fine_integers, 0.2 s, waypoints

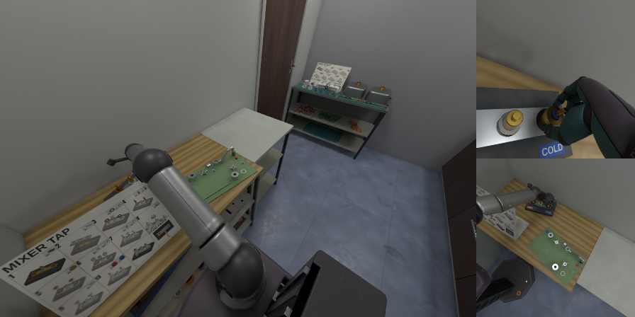R 816 -47 79, 4 7 -100, 97 -26 2, 20, tips 13 22 125, 15 69 125, 7 45 69, -10 42 61, -21 41 56. Base. Camera -3 89 756, 46 -56 -68, -77 -64 0
81645,-4697,7927,-24659,-18974,-1117,1997,1322,2205,12460,1458,6944,12532,662,4461,6943,-964,4200,6146,-2144,4061,5625,0,0,0

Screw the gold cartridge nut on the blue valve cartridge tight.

81645,-4660,8003,-24720,-18817,-1041,2353,1022,2005,12460,1758,7244,12532,659,4459,6946,-967,4197,6143,-2085,4067,5549,-3,14,2
